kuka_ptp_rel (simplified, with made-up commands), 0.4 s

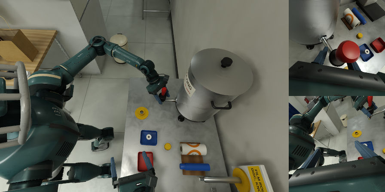R joints 53 47 -24 109 -54 89 -22, 376 -134 292, -21 86 -46, 95 7 -30, 110. L joints 93 50 -95 90 -76 47 -17, 592 162 155, 41 -53 -74, -80 -61 0, 57. Torso joints 335. Base. Camera 421 -180 839, 8 48 -87, 99 -14 1

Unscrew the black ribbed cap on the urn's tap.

R: PTP_REL {A1 0.61, A2 -0.08, A3 0.01, A4 -0.19, A5 0.24, A6 0.18, A7 0.41}
L: PTP_REL {A1 -4.91, A2 -11.73, A3 9.89, A4 -26.42, A5 18.32, A6 29.72, A7 -48.71}
SET_torso({t1 -3.7})
